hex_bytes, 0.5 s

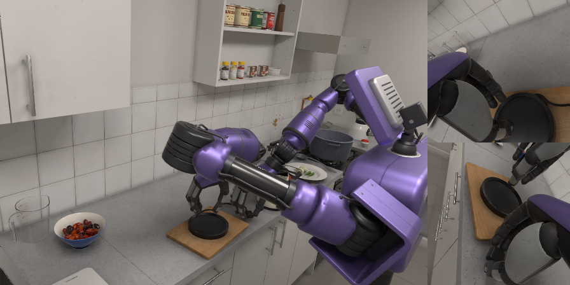R 250 830 1386, -1 100 0, -95 0 -32, 39, tips 27 48 217, 37 113 220, 7 114 219, -22 109 213, -48 113 191. L 45 750 1272, -1 100 -1, 100 1 -8, 45, tips 26 -46 218, 36 -116 219, 7 -116 219, -22 -117 213, -49 -121 191. Camera 875, 3 34 94, 100 -10 0

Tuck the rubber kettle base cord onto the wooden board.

7F7808718800800800B2D7FE7CE8007FF8497FF8008317FF80087A80080087B8009667F98307CE805C7CD5980579E80280086B80080186B8007FA86B8007FE87F801
